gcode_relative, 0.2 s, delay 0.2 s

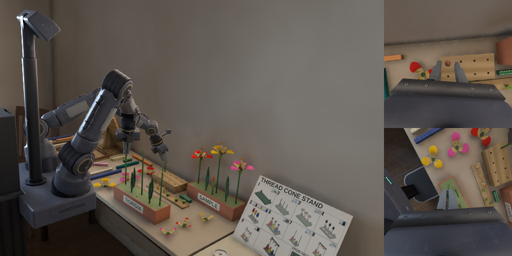R 391 -66 256, 8 21 -98, 94 -35 0, 4. L 686 -18 123, 41 -7 -91, -18 -98 0, 32. Base. Camera -552 -1445 925, 68 67 -30, 72 -69 8

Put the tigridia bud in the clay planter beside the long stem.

T1 G91 G1 X0.5 Y0.2 Z-3.6 A0.0 B0.0 C0.0 S0.0
T2 G91 G1 X0.2 Y0.2 Z-0.7 A0.0 B0.0 C0.0 S10.8
